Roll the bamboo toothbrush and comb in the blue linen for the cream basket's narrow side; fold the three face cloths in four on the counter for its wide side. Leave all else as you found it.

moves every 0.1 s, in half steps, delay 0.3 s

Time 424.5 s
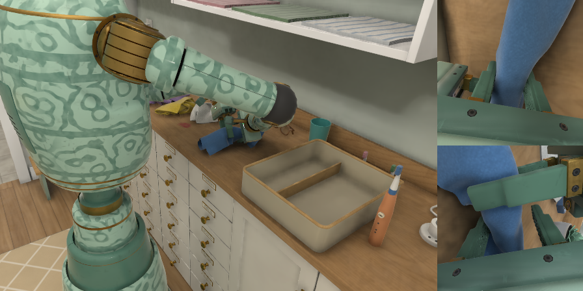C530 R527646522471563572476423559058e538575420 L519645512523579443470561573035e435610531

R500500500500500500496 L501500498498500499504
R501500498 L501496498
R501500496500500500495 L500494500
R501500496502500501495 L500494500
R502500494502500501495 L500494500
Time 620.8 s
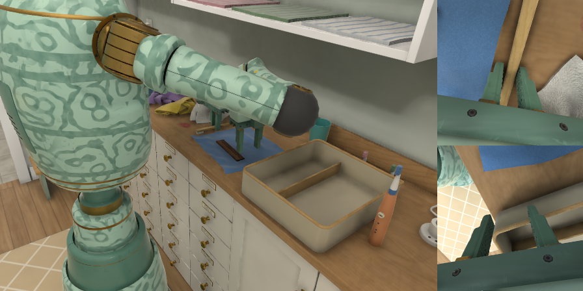C530 R530627459501600500589499546048e540565388 L507652545500600501444500583020e436595554

hold
L500502500500500500497
hold
L500502500500500500497
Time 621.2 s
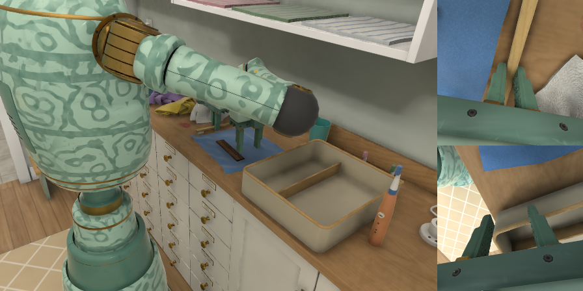C530 R530627459501600500589499546048e540565388 L507652545500600500444500583012e436595554

L498502499500500500497
L498502499500500500497
L500502500
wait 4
L501486498
L502470494
L502468494
L502474494500502500500
L502484492500508500500
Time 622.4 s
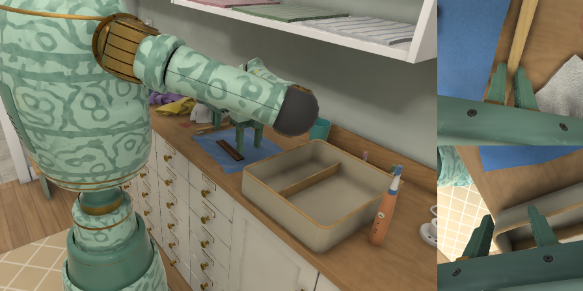C530 R530627459501600500589500546048e540565388 L507650545500600501444500583012e436594555

L501492490500516500500
L502496488500520500500
L504498489500522500500
L505498485500524500500
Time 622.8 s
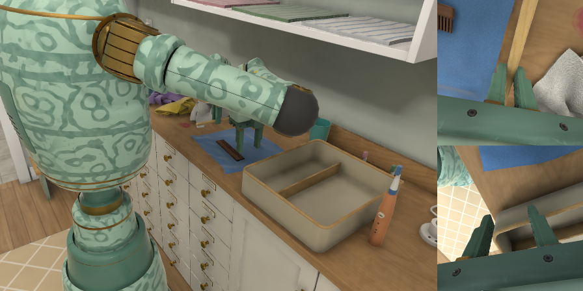C530 R530627459501600500589499546048e540565388 L508645543500600501448500585012e437592556

L506496481500528500500
L507496479500530500500
L507496477500530500500
L508498475500532500500
